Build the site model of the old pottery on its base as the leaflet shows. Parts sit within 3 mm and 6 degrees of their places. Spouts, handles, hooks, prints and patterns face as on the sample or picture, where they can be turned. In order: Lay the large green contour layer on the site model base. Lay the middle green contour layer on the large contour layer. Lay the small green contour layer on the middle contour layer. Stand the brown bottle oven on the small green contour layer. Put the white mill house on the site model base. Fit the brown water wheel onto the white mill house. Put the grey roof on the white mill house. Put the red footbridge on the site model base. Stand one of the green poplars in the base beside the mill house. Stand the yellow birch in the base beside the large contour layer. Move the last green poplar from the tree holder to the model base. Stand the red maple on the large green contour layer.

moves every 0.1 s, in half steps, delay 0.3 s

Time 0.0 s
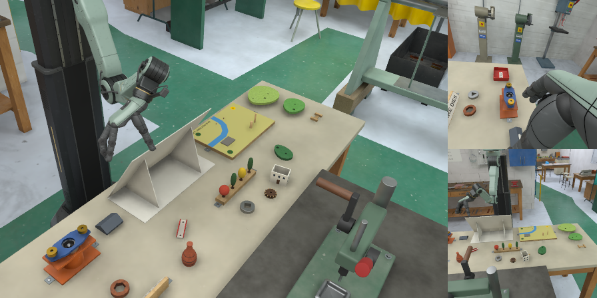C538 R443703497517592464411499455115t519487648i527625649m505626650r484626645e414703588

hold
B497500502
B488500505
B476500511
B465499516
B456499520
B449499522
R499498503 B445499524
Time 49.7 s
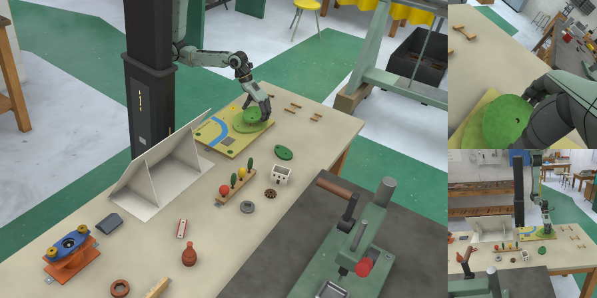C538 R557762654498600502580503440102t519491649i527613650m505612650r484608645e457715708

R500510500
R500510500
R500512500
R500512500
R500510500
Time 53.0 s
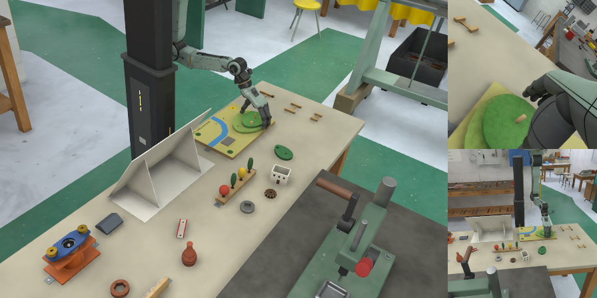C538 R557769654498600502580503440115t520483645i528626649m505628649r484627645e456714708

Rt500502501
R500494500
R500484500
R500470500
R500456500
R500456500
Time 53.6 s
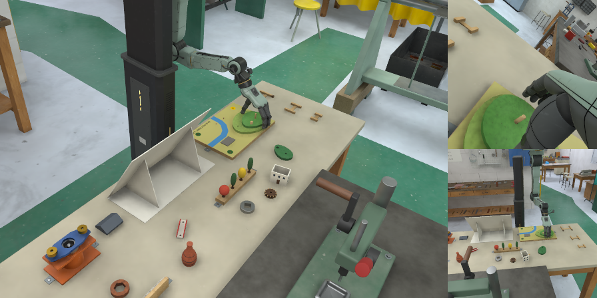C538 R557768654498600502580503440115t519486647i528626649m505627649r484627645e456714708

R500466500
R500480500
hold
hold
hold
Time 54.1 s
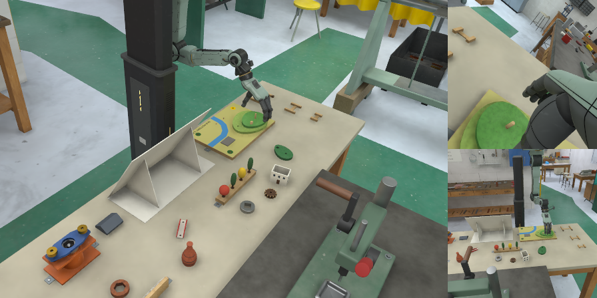C538 R557758654498600502580503440115t519486647i528626649m505627649r484627645e457715708

Ri499500500m500498500
Ri497500500m500482500r500490502
Ri495499500m501445482r500461496
Rt500501501i494499500m502436459r501429468
Ri495499500m503453446r502437439
Rm502480460r501466447
Rr501493473
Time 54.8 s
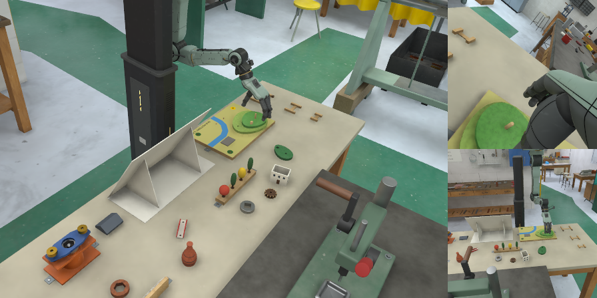C538 R557758654498600502580503440100t519486647i523626649m505585640r484597644e457715708

Rr501499492
Rr501501494
R499498498500502500500t500507501i500497501
R502498495501506497500t500511501i500494501
R506496493501512497500i500491501
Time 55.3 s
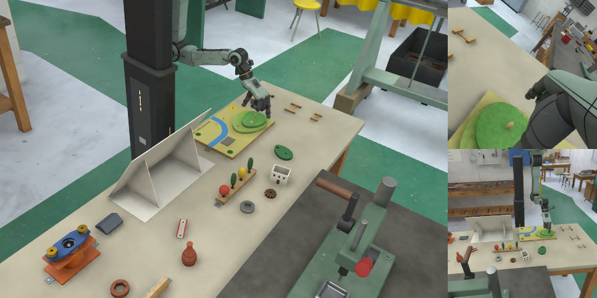C538 R557758654498600502580503440082t520487648i520625648m508552590r486547583e457715708

R509492490500520496500t500505500
R509490485501526493500t500504500i500494500
R512490482502532490500i500497500
R514490481502534490500t500510501i500491501m500500497r500500498
R513488479500534491500t500502500i500498500m500500499r499500500
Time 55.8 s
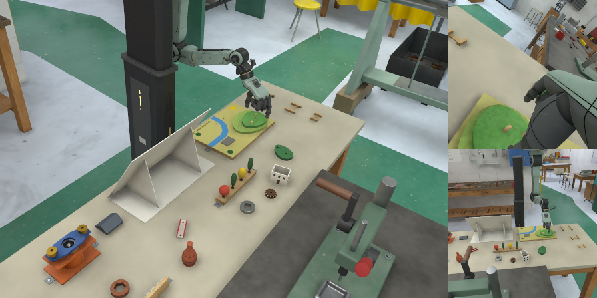C538 R559757652501600503572501431066t520499649i520615650m508552590r487548580e458715707

R510488478500534489500t500499500r500500501
R512490477500534489500m500500501r500500501
R514490477500534489500
R514488477501534487500
R512490477501534487500
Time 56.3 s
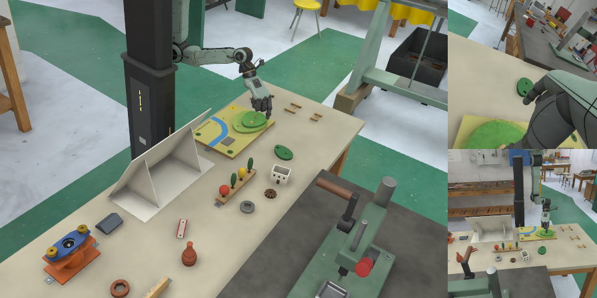C538 R562754646512599502546497411059t520503649i520610650m508552589r487548580e461715705

R512490477499534487500
R512490477499534487500
R512492477499534487500
R514492477497534488500
R512494477497534488500
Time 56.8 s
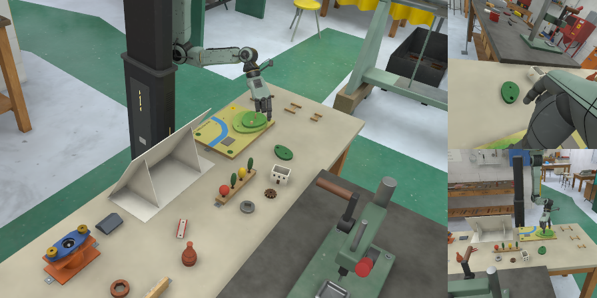C538 R566751639524597497514493401060t520502649i520611650m508552589r487548580e467715703

R512492477496534486500
R510494478496534486500
R512494477496532486500
R512494477497532488500
R513494479496534486500
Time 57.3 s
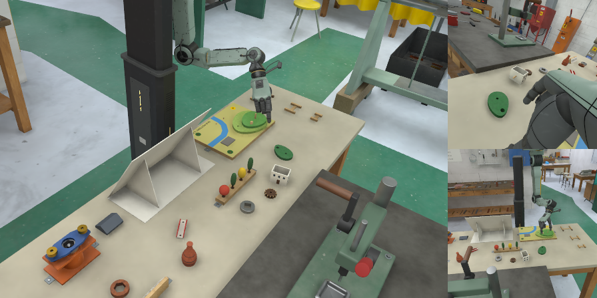C538 R570749632533593485481491402060t520502649i520611650m508552589r487548580e474714700

R513494479496534486500
R513494479494534487500
R515494478494534487500
R515496478494532487500
R515496478495532489500
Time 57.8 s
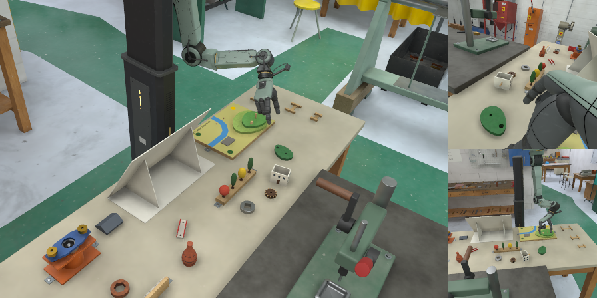C538 R574747626538587470450493414060t520502649i520611650m508552589r487548580e484713697

R515494480497534488500
R516492482494534487500
R515494485495530489500
R513494485496526491500
R510496489497520493500
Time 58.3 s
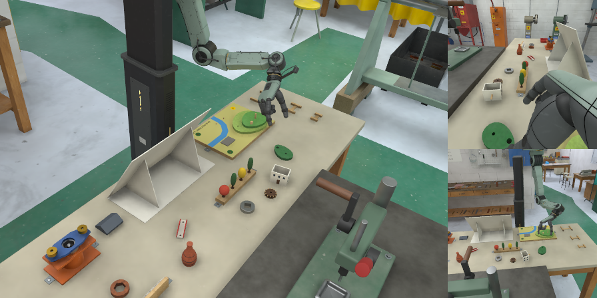C538 R578745619536581454424497435060t520502649i520611650m508552589r487548580e498709693

R508498492498514496500
R503498497499508498500
hold
hold
R500502500
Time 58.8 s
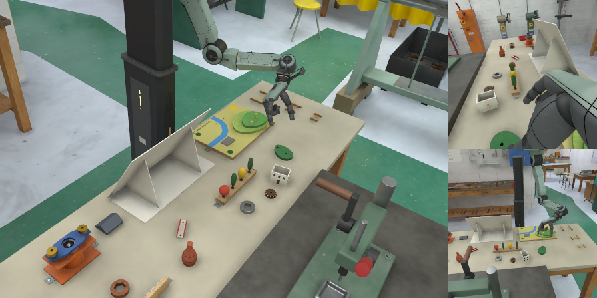C538 R581744615531577444413500451060t520502649i520611650m508552589r487548580e506705691

R500510500e500508500
R500524500e500524500
R500538500e500538500
R500548500e500542500
R500550500e500542500
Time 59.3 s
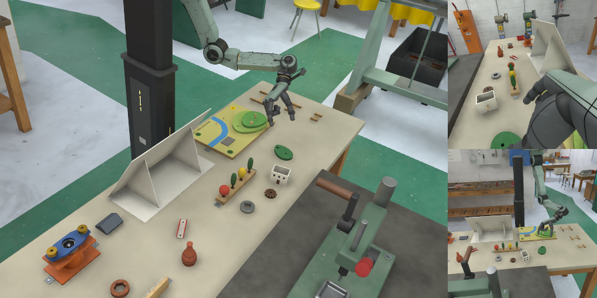C538 R581745615531577444412501452060t520502649i520611650m508552589r487548580e506708691

R500546500e500542500
R500542500e500542500
R498540501e500542500
R498538501e500542500
R500530500e500540500
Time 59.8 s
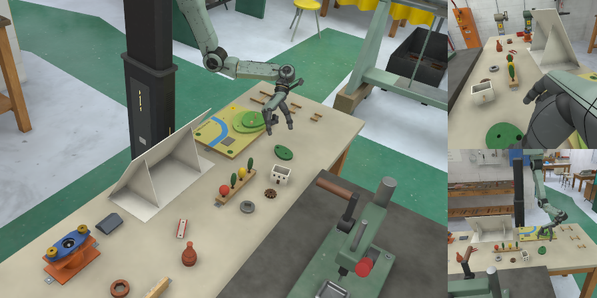C538 R581758615531577444412500452060t520502649i520611650m508552589r487548580e506719691

R500516500e502528499
hold
hold
R500500500
hold
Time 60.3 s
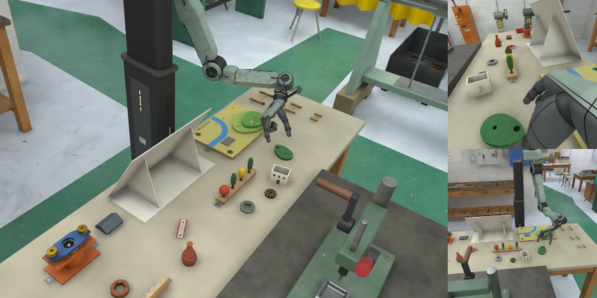C538 R581766615531577444412500452060t520502649i520611650m508552589r487548580e506728691

hold
R504504494
R510506483
R518512466
R525518452500502500500
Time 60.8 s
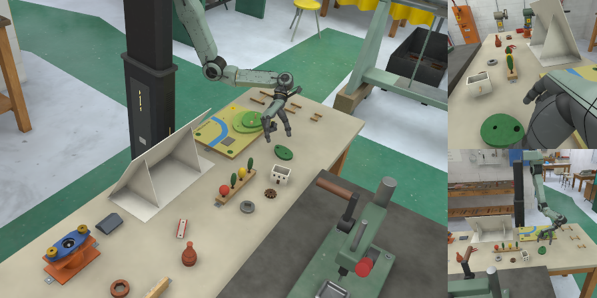C538 R581766615531577444412500452060t520502649i520611650m508552589r487548580e506727691

R523530457
R518538470
R510536483
R504528489
R500518496
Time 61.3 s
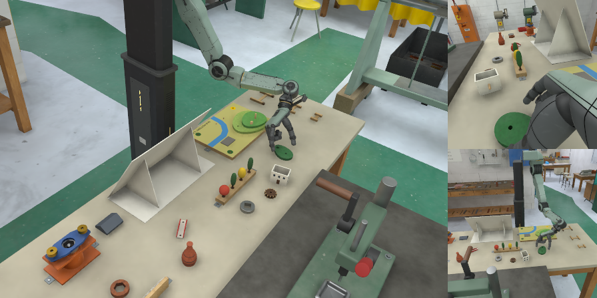C538 R586773605531577443412500453060t520502649i520611650m508552589r487548580e515722685

R500508500500500500500
R500502500
hold
Ri500499500
Rt499503500i500495500
Rt499506500i500492500
Rt499510500i500489500
Rt499511500i499488500
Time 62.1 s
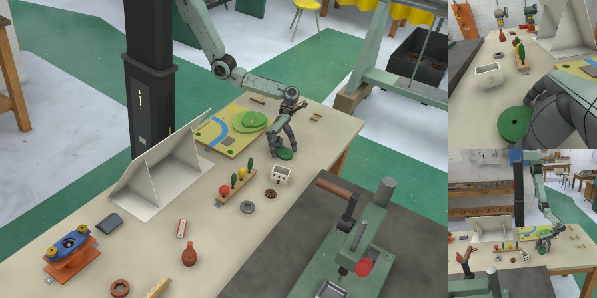C538 R587777603531576443412500453060t520502649i520610650m508552589r487548580e516721684

Rt499510500i500488500
Rt499510500i500488500
Rt499503500i500495500
Rt500511499i501489499m500500497r500500497
Rt500519498i502481498m500500496r500500496
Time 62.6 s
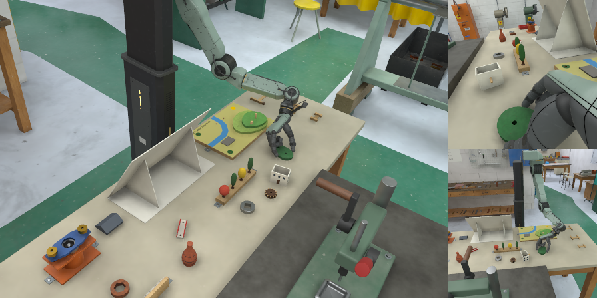C538 R587777603531576443412500453044t521511649i520597650m508552589r487548580e516721684

Rt500520498m500500496
Rt500522498i502478497m500500496r500500497
Ri502477497m500500496r500500497
Rm500500496r500500497
Rm500500496r500501497
Rm500500496r500501497
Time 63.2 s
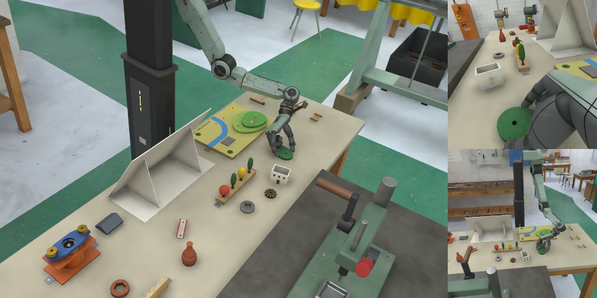C538 R587777603531576443412500453043t521513649i520597650m508552583r487549575e516721684

R500492500
R500480500m500501498r500501497
R499466503500496500500
R494460507500492500500i502478497m500502498r500501498
R489464514500484500500
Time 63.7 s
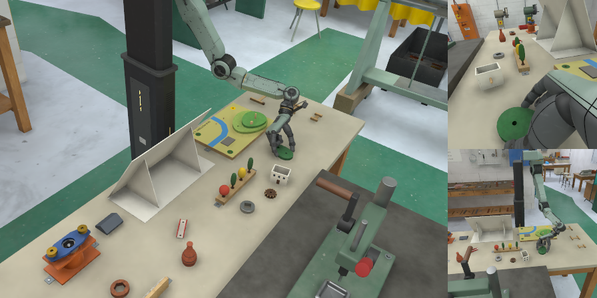C538 R587776603531577443412500453043t520512649i520596650m508552578r487550570e516721684

R486474519500476500500
R482484523497470499500
R479488527497466499500
R477488527500464500500t502522498r500501499
R477488527500464500500
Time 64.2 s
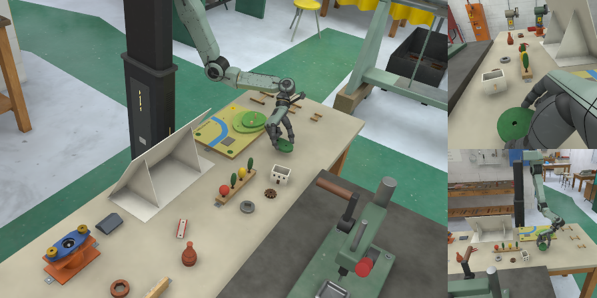C538 R585767607539577449420500440044t520512649i520596650m508555575r487551568e503728689

R477488527499466498500
R479488527499464498500
R479490527500464500500
R479490527500464500500
R479488527499464498500
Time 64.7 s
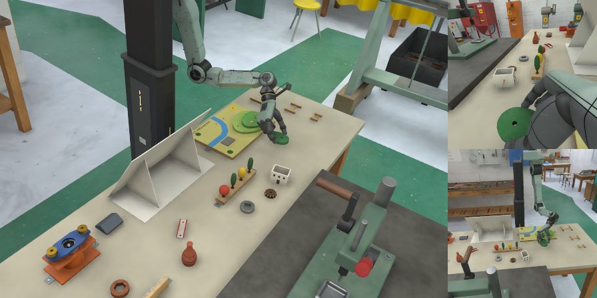C538 R580764615554577465444501417044t520512649i520596650m508555575r487552567e483735696

R479488527499464498500
R479488527500464500500
R479488527500464500500
R481488526500464500500
R482490528500464500500
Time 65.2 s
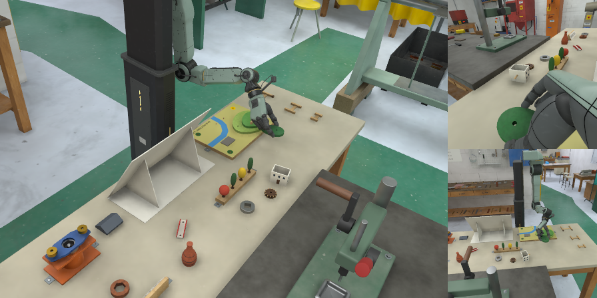C538 R574761624562577485476500403044t520512649i520596650m508555575r487552567e467737703

R482488528499464498500
R481488526501464497500
R481488526502466499500
R483488525500464500500
R483490527500464500500
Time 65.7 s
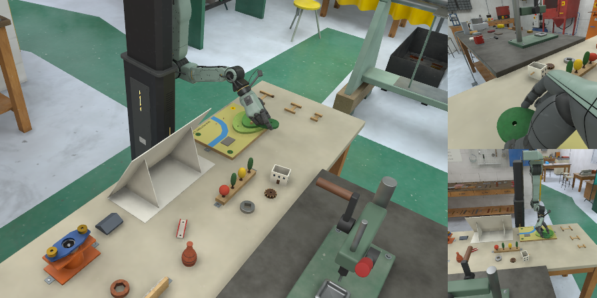C538 R569757632564576507511500401044t520512649i520596650m508555575r487552567e458737709

R483490527500464500500
R483488527500464500500
R483488527500464500500
R484488529503462501500
R483488527503462501500
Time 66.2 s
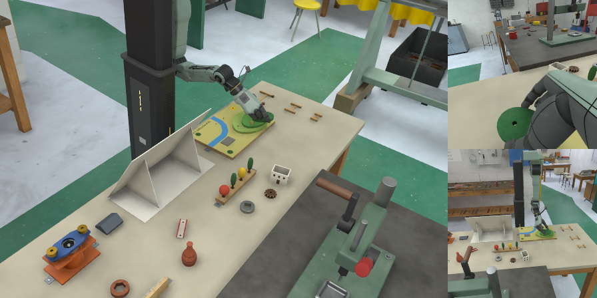C538 R564754640558576528543500410044t520512649i520596650m508555575r487552567e458737711

R485492526500464500500
R485498526500466500500
R488508523500470500500
R490518517503476501500
R493524509503486501500
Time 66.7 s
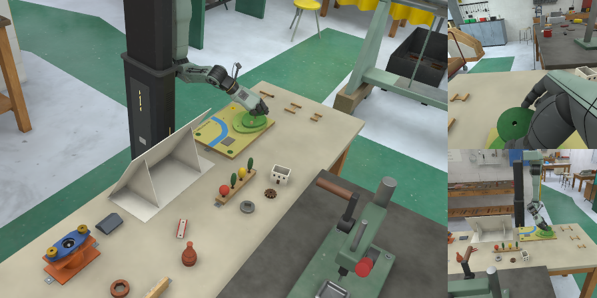C538 R559751649545576546571500430044t520512649i520596650m508555575r487552567e462737708

R498526505500494500500
R499518503
hold
R500502500
hold
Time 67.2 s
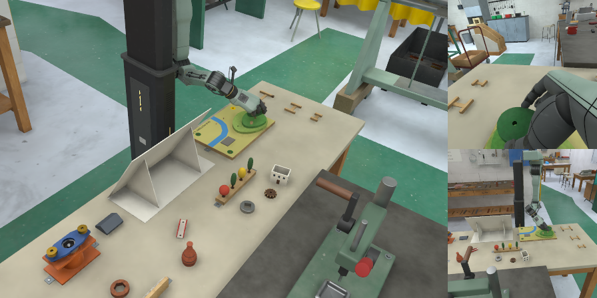C538 R557757652538576553581500441044t520512649i520596650m508555575r487552567e463737707

Rt503522498i502478497
R499502498501498502500
R499506498
R501508497
R501510497
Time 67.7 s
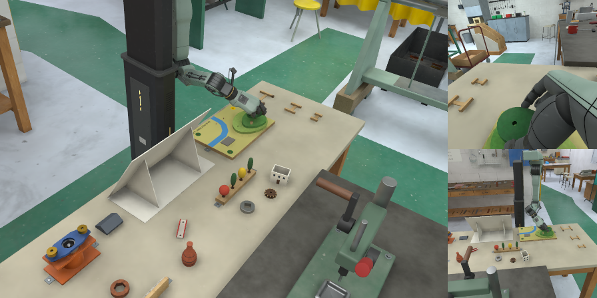C538 R557757653538576553581500441044t521512649i520596650m508555575r487552567e463737707

R501510497
R500510500t500523497
R500510500
R500510500
R500508500
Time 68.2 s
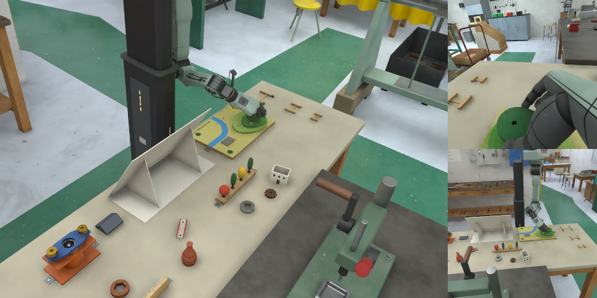C538 R557760652537576553581501442044t522512649i519596650m508555575r487552567e463737706

R500508500
R498510501
R498512501
R500510500
R500510500
